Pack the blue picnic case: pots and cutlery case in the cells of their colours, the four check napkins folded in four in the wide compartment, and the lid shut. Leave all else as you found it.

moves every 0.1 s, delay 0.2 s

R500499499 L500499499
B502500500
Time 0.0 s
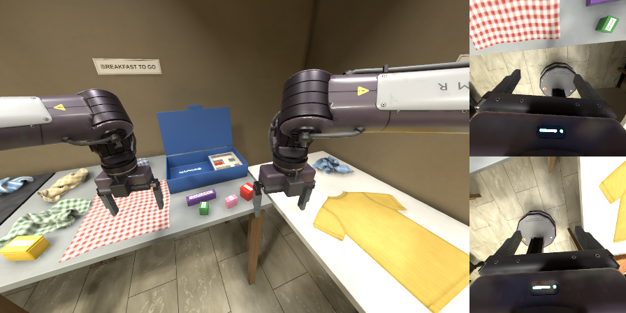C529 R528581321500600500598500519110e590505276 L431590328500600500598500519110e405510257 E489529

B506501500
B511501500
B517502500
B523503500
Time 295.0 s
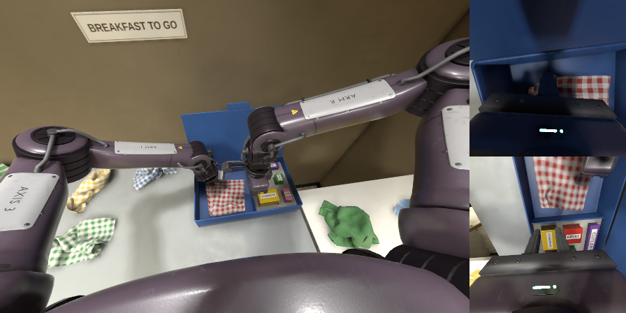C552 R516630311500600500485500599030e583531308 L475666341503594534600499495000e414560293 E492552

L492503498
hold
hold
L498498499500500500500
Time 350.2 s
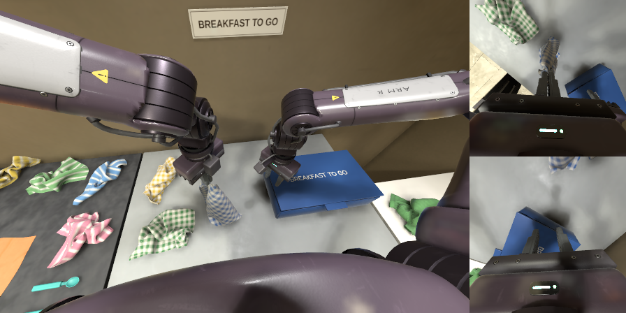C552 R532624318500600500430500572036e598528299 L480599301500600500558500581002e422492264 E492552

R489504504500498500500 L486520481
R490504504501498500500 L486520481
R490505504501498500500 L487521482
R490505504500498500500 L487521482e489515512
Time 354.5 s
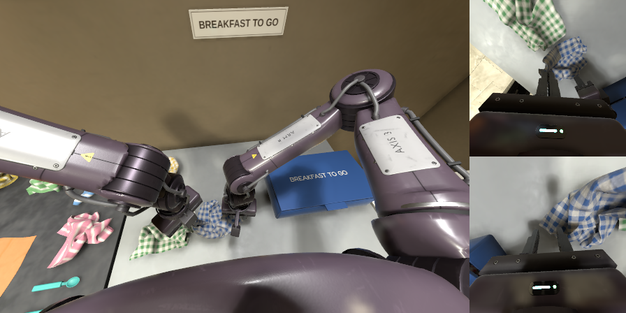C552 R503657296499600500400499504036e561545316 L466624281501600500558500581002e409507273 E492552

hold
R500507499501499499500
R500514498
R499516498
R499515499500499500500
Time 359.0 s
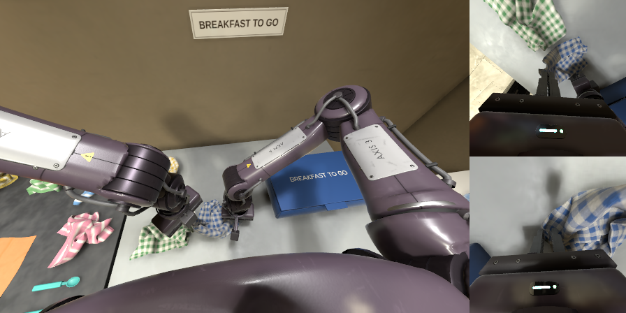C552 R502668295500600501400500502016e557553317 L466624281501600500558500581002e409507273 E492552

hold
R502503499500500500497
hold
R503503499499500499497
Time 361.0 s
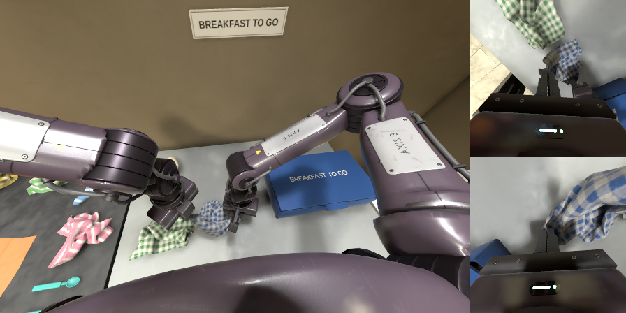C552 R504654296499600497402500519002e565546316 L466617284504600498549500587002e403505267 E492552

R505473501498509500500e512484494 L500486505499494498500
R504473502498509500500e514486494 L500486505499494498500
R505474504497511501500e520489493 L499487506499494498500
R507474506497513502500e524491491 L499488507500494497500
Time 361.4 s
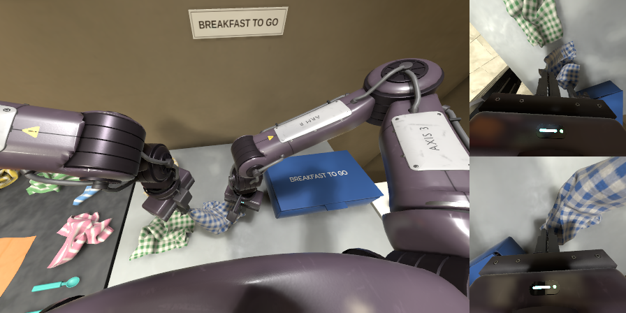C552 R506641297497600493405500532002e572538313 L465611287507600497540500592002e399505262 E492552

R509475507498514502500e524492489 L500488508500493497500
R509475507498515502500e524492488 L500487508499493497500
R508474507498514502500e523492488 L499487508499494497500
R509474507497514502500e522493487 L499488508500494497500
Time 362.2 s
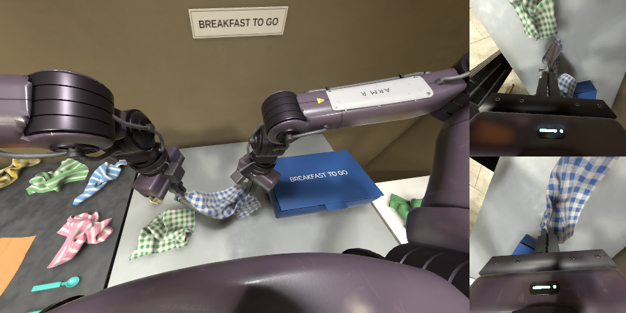C552 R513618304487599489427498568002e593531303 L464600294517599498521499598002e393506255 E492552

R509475508497514503500 L499488508500494497500
R508475507497515503500 L499488509499494497500
R508475508498514502500e511490486 L498488509499494497500
R509475508498514502500e510486484 L498488509500493497500
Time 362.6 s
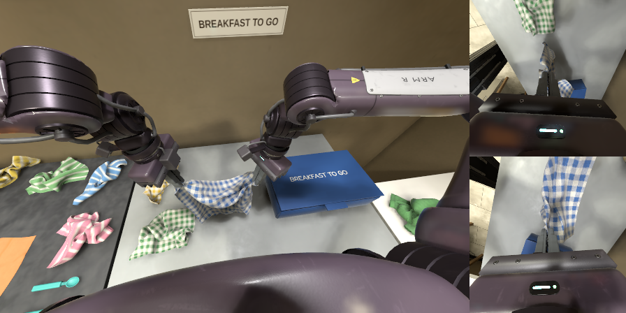C552 R517607308481598489444499583002e601530297 L463594299522598498511499599002e391507252 E492552

R509476509498513503500e512494485 L497489508500493496500
R508478510498511504500e512501488 L496490508500493495500
R508479511498511505500e511501488 L495490509501493495500
R509479511499511505500e511499487 L495490510501493495500e490512498
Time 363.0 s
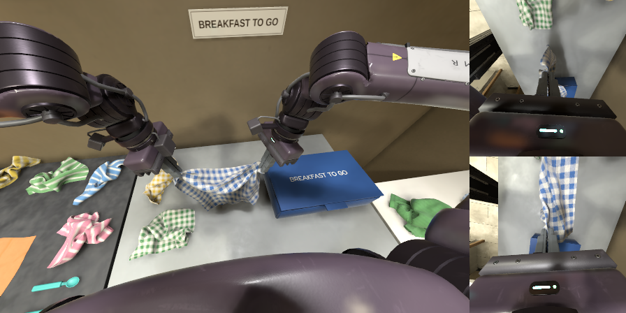C552 R521596312475596490463500593002e607526290 L462589303527596500500500600002e389508250 E492552

R509479511499511505500e510498486 L495490510500492495500e490513500
R508481511499510505500e507499489 L496491508500493495500
R505489506499506502500 L498494504501496497500
R502496501500502500500 L499498501
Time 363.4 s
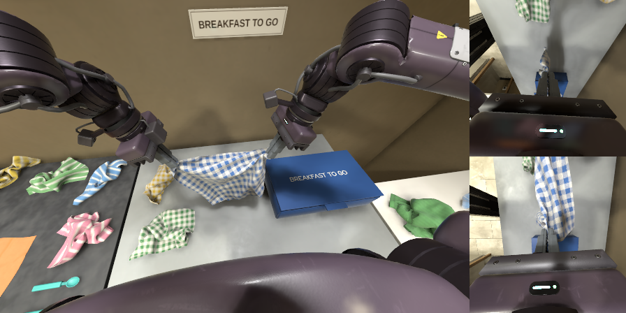C552 R524587318465594493479500598002e613527283 L460585308534594504489500599002e384513248 E492552

hold
hold
hold
hold
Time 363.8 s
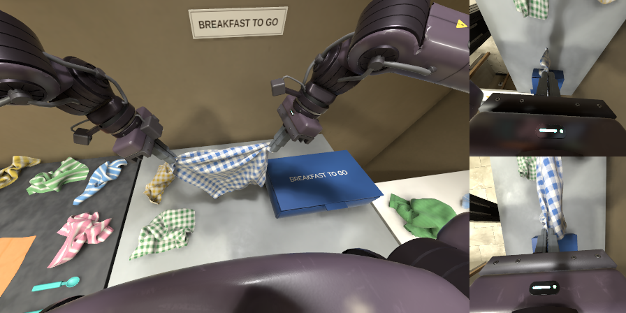C552 R526584320463593494485500599002e614526282 L459584309537593506485499599002e383515247 E492552

L501499498
L501499497
hold
hold
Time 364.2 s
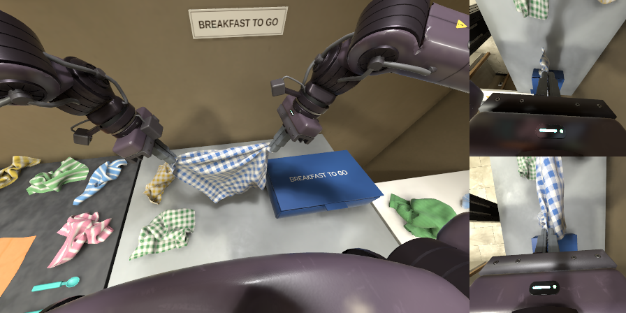C552 R526584320463593495485500599002e614526282 L460584309537593506485499599002e383515247 E492552

hold
hold
hold
hold
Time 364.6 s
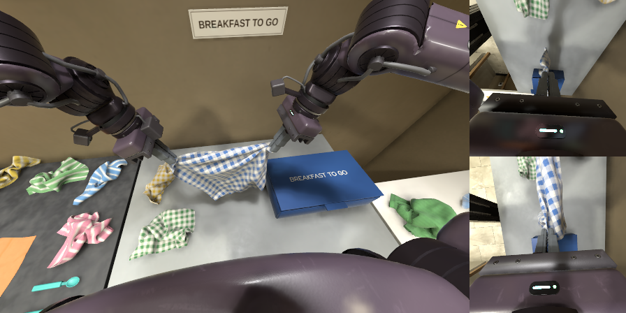C552 R526584320463593494485500599002e614526282 L460584309537593506485499599002e383515247 E492552

hold
hold
hold
hold
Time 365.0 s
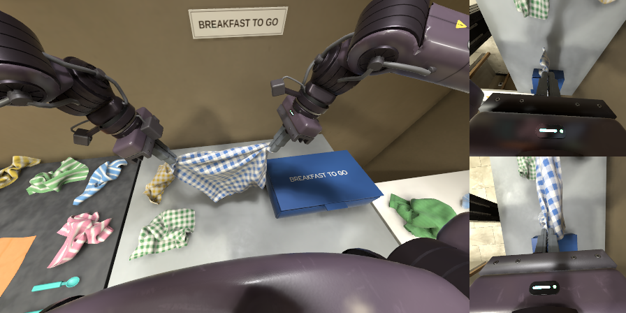C552 R526584320463593494485500599002e614526282 L460584309537593506485499599002e383515247 E492552

hold
hold
hold
hold
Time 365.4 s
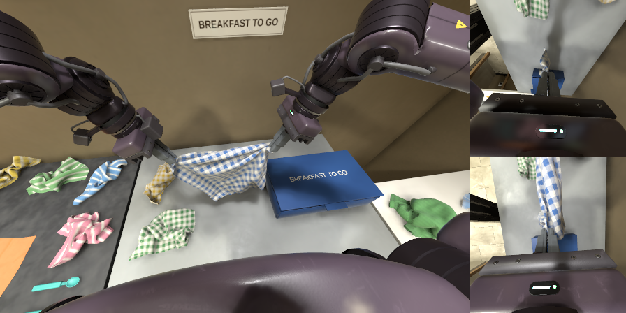C552 R526584320463593494485500599002e614526282 L460584309537593506485499599002e383515247 E492552

R502499500 L499500500
R504499501 L497500501
R505500502 L496500501
R505500502 L496499501
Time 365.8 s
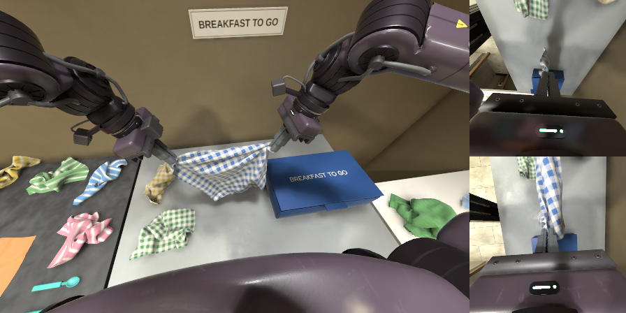C552 R526584320463593494485500599002e614527282 L459584309537593506485499599002e383515247 E492552

R504500502 L497499501
R504499502 L497499501
R505499502e500497498 L496500501500499500500
R505499502e501496497 L496500501
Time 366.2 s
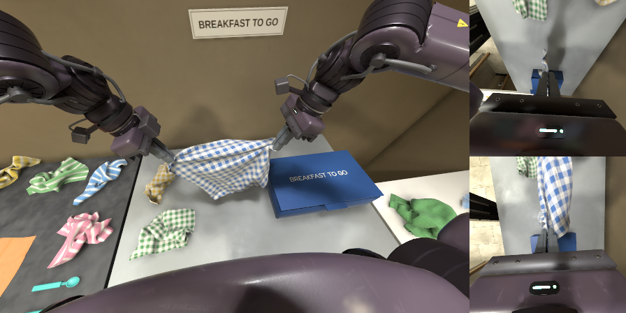C552 R528584321463593494485500599002e614527281 L458584310537593506485500599002e383515247 E492552

R505499502500500500500e500496498 L496499501
R505500502 L496499501
R505500502 L496500501
R505499502 L496500500
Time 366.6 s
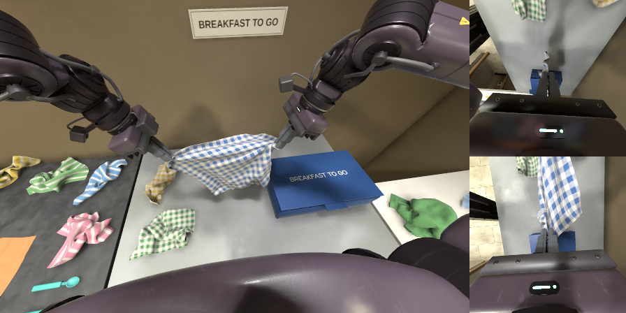C552 R530584323463593494485500599002e615526280 L456584311537593506485500599002e383515247 E492552

R500499499500500500500 L500499499500500500500
L501499498
hold
R501499498
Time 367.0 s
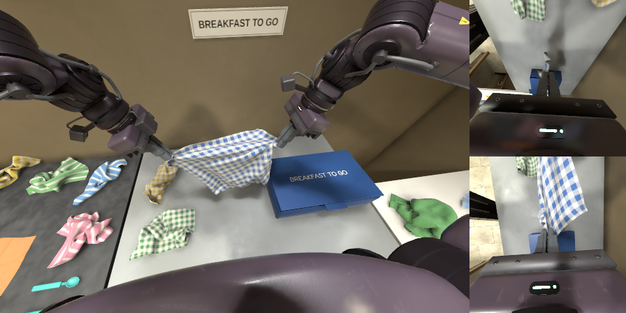C552 R531584323462592494484500599002e615526280 L456584312538592506485500599002e382516247 E492552

hold
L499500498
hold
hold
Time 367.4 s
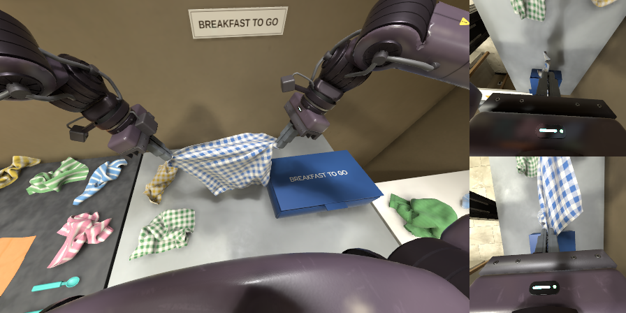C552 R531584323462592494484500599002e615526280 L456584312538592506485500599002e382516247 E492552

hold
hold
hold
hold
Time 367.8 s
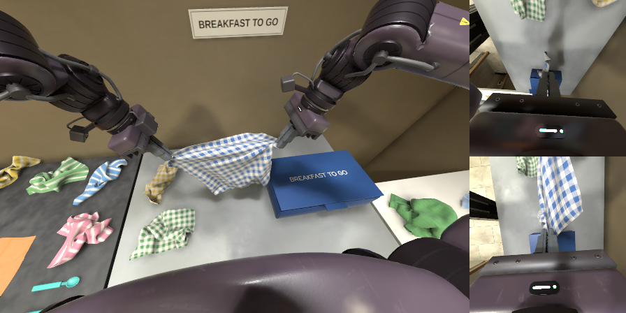C552 R531584323462592494484500599002e615526280 L456584312538592506485500599002e382516247 E492552

R499504509500501499500 L498505508499500502500
R498508519501501498500 L498510517
R498511524501500497500 L499512522499500502500
R498511525 L499512522500500502500
R497511523500500498500 L499511521500500503500
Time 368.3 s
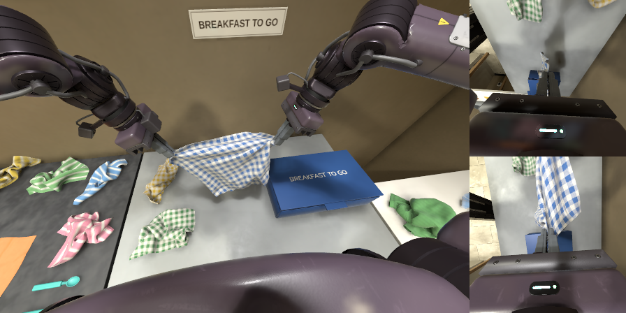C552 R530587329464593495485500599002e613525283 L456587317536593505485500599002e384515251 E492552

R497510522501500498500 L499510520
R497510522501501498500 L499511519500500502500
R497510522501501498500e482495515 L499511520500500502500
R497511523501500498500e481495515 L499511521500500502500
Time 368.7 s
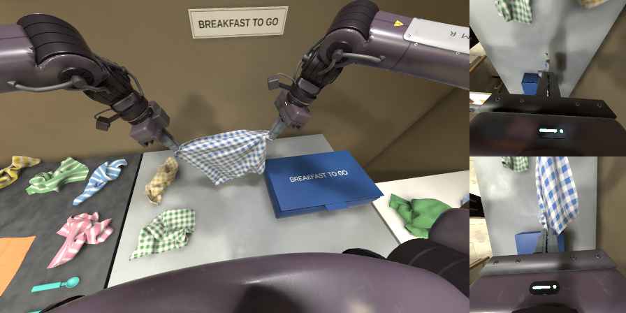C553 R528592339466594495485500599002e607524289 L456592327534594505485501599002e389514259 E492552

R497511523501500498500 L499511521500500502500
R497511521501500498500 L499512518500500502500
R498511517501500498500 L500513512500499502500
R499514510501499498500 L501514502500498502500
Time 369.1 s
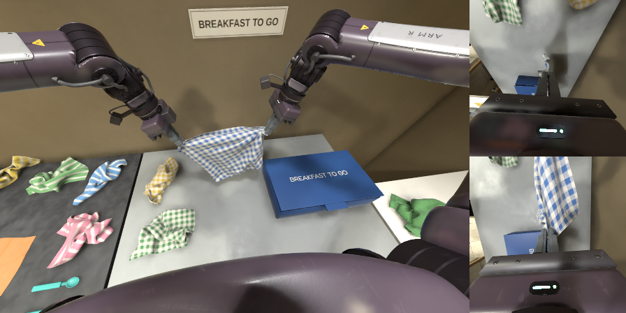C553 R527597350469595495485500599002e599523295 L455597336531595504485501599002e395514267 E492552

R499516503501497498500 L502516493500497502500
R499517499501497498500 L503518486500496503500
R499518497501497497500 L503518483500496503500e498503501
R500519496500496497500 L503518482500497502500e498503500
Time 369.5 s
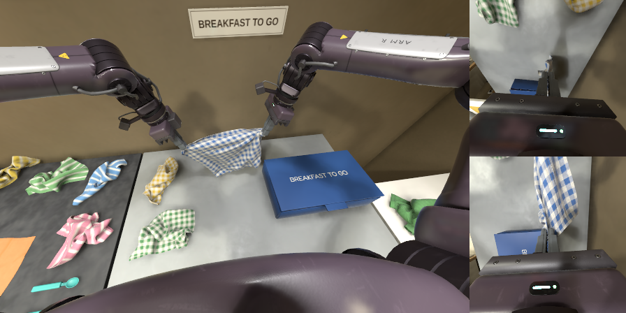C553 R526604354472596495482500598002e594524299 L456604337528596504482501598002e397516270 E492552

R500519495500496498500 L502518482500496502500
R500518493501496498500 L502519481499496502500
R500517490502496498500 L503518480499496502500e496511504
R500517488502496497500 L503517480499496503500e495515505
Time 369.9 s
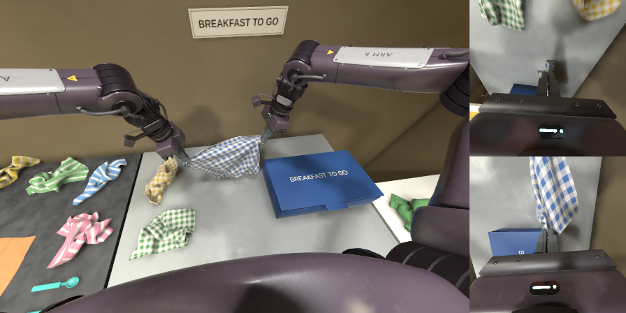C553 R526612353475597494476500597002e593526301 L458613329524597506476500597002e395518270 E492552

R500517488501496497500e496501503 L503517480499496503500
R499517488501496498500 L502517480499495502500
R500516488501496498500 L502517481499495502500
R500517487501496497500 L503517480499496503500
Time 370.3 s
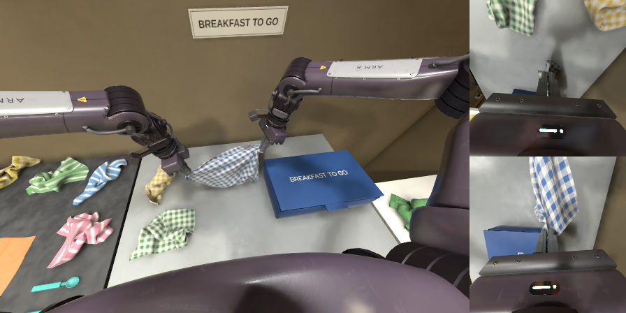C553 R526621348480598494470499595002e592528302 L459621321520598505470501595002e393523271 E492552

R500517487501496497500 L503517480499496503500
R500517487501496498500 L503517480499496502500
R500517488502496498500 L503517480499496502500
R499517488502496497500 L502517480498496503500
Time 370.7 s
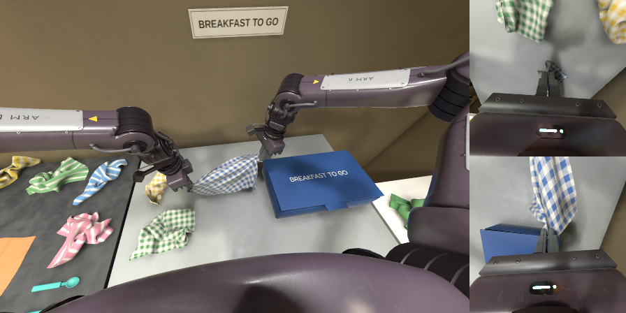C553 R526628343483598494464499593002e592530303 L460629313516599505463501593002e393526273 E492552

R499517488501495497500 L502517480498496503500
R500517488501495498500 L503517480499495502500
R500517488501496498500e498514505 L503517480499495502500
R500517487501496497500 L503517480499496503500e505514510
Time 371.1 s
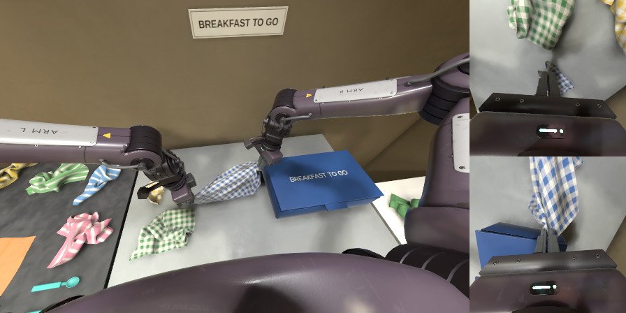C553 R525637338488599495457499590002e591533305 L462637304512599504457502590002e394529276 E492552

R500517488502496497500 L503517480499496503500e503519509
R500517488502496498500 L502517480499496502500e504518508
R499517488501496498500 L502517480499496502500e507514509
R499516488501496497500 L502517480499496503500
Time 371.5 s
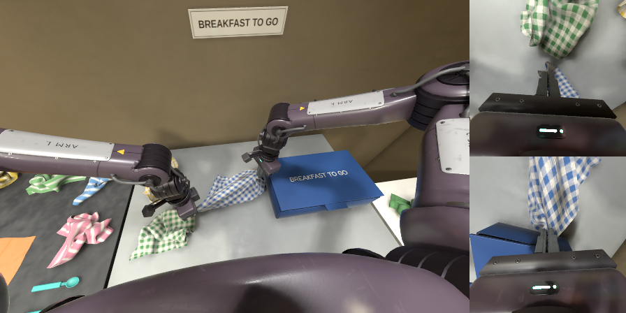C553 R525645333491600497451498587002e590538307 L463645296508600503451501587002e396536279 E492552

R500517488501496497500 L502517480499496503500
R501517488501496498500 L503517480499496502500
R500517488502495498500e495514504 L503517480499495502500
R499517488502496497500e497517504 L502517480499495503500
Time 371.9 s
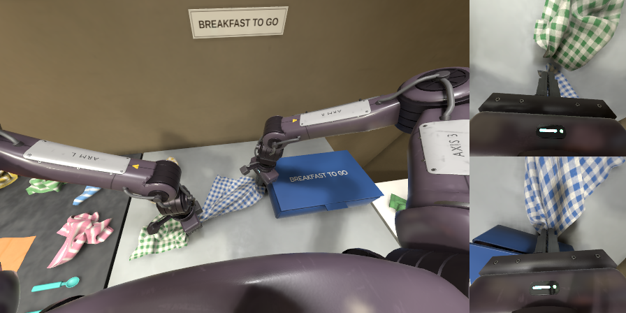C553 R525653328495600498446499584002e587541309 L465653288505600502446501584002e399542284 E492552

R500517488501496497500e495517504 L502517480498496503500
R501517489501496497500e496518503 L503517480498496503500
R500516489501496498500e497518503 L502516481499496502500
R500509493e498510501 L501509488
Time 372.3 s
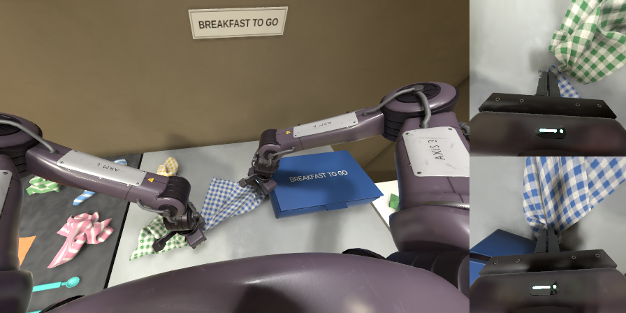C553 R525661323499600499440500580002e585547310 L466661279501600500440501580002e404548288 E492552

R500502498501499499500e498504501 L499502495500499501500
hold
L499500499
R501499500
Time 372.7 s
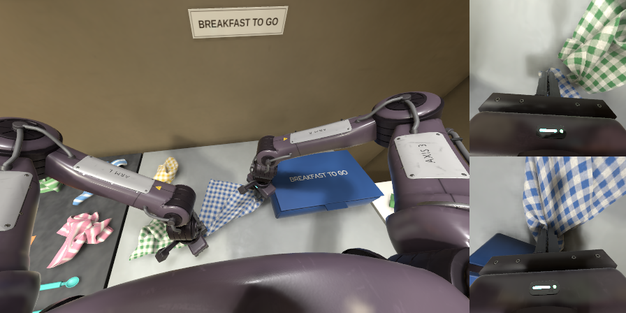C553 R524664320500600500437500578002e585552311 L467664275499600500437500578002e407553290 E492552

hold
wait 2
R501499500500501500528
hold
hold
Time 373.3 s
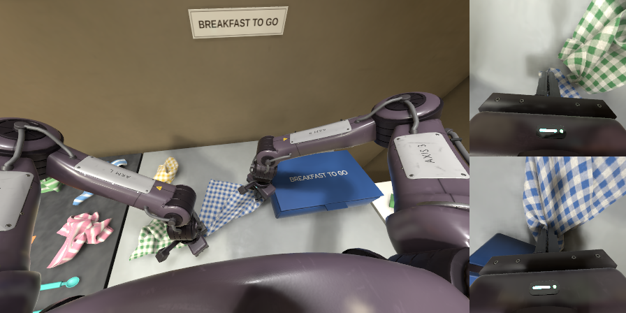C553 R525664320500600500437500578002e585553311 L467664275499600500437500578002e408553290 E492552

hold
L499499499
hold
hold
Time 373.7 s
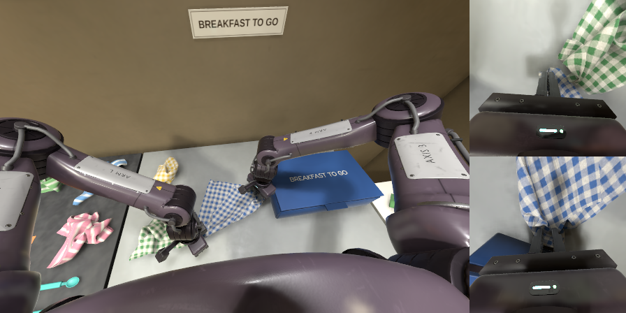C553 R525664321500600500438500578025e585553311 L466664275499600500437500578002e408553290 E492552

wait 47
R499499499
hold
hold
R500498499500500500506
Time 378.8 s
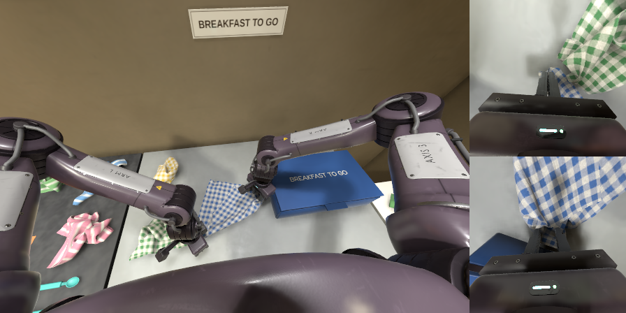C553 R525664321500600500438500578030e585552311 L466664275499600500437500578002e408553290 E492552

R499492499
R498486498501501500500
R497484499501502500500
R496485501500503500500
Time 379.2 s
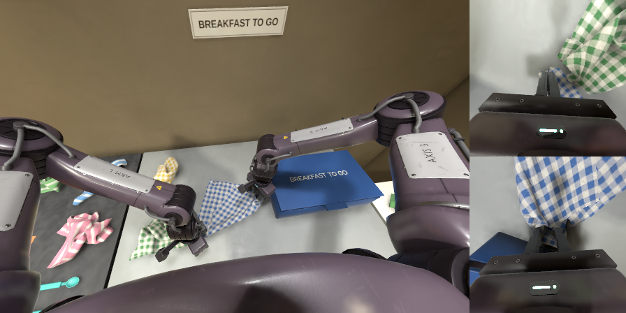C553 R524662321500600500438500579030e585552310 L466664275499600499437500578002e408553290 E492552

R492488503500507500500
R488491506500512500500
R486494508500514500500
R484495509500514500500
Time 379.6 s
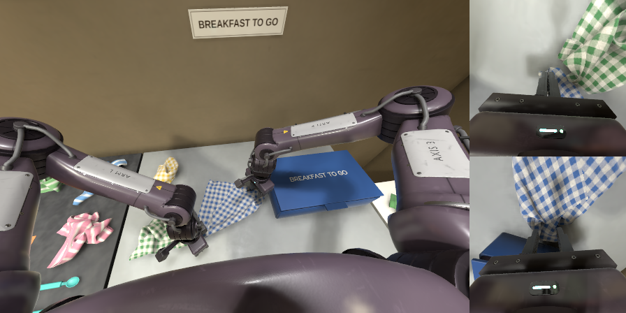C552 R522656322500600501445500584036e585549311 L466664275499600500437500578002e408553290 E492552

R484495509500515500500
R484495509500515500500
R485495509500514500500e485500505
R486495509500513500500e486499505
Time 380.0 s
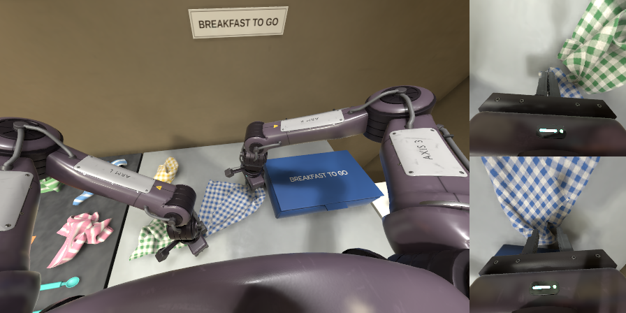C553 R515654326500600500466500594036e579550313 L466664275499600500437500578002e408553290 E492552

R491497505500508500500
hold
hold
R501499499
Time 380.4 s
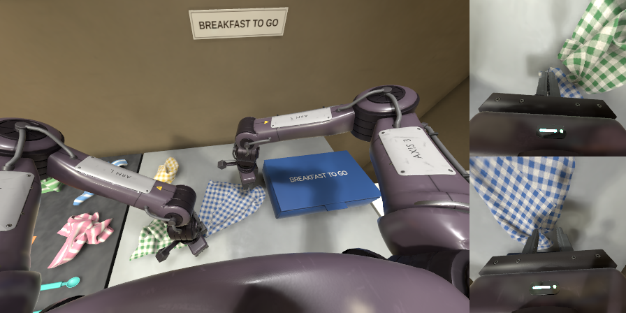C553 R510653329501600500481500598036e574551314 L467665275499600499437500578002e408553290 E492552

hold
hold
R494505498501501500497
R488511497
R486513496500501501500
